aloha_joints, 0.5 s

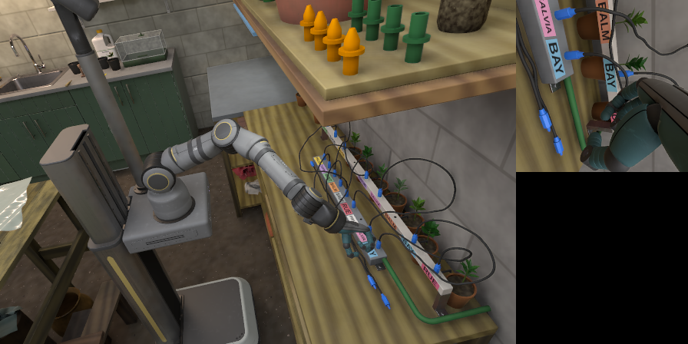R joints 0 65 -62 76 -75 -40 66, 585 -361 109, 12 -54 -83, 98 18 2, 10, tips 14 23 91, 14 56 92, 5 36 62. Torso joints 574. Base. Camera 316 -849 814, 5 80 -60, 98 -16 -13
[0.005, 1.138, -1.074, 1.319, -1.310, -0.695, 1.144, 0.13, 0.014, 0.023, 0.091, 0.014, 0.056, 0.092, 0.005, 0.036, 0.062, 0.574, 0.000, 0.000, 0.000]

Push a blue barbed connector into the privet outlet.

[0.119, 1.375, -1.053, 0.994, -1.448, -0.561, 1.530, 0.13, 0.015, 0.023, 0.091, 0.015, 0.056, 0.092, 0.005, 0.036, 0.062, 0.574, 0.000, 0.000, 0.000]
